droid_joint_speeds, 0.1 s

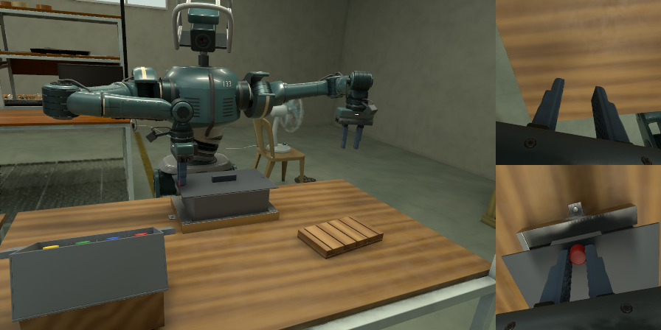R joints 93 45 -95 132 -91 86 -3, 321 -138 125, 1 -1 -100, -100 0 -1, 17. L joints 133 78 -122 107 -79 98 6, 387 413 225, -1 0 -100, -35 -94 0, 33. Torso joints 408. Base. Camera 1244 -317 492, -87 37 -32, 37 93 6

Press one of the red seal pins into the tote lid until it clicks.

[0.10, 0.01, 0.10, 0.07, 0.12, 0.08, 0.05, 0.92, 0.02, 0.03, 0.01, 0.03, -0.01, 0.02, 0.01, 0.70, 0.000, 0.000, 0.000, 0.00]
